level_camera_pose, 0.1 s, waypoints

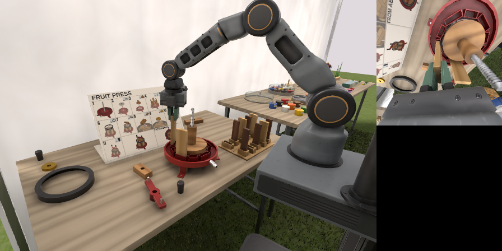R -51 299 812, 0 100 0, 98 0 -21, 11. Base. Camera 500, 1 38 92, 100 -3 0
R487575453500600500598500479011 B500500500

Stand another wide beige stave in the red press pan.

R487577453500600499598499479007
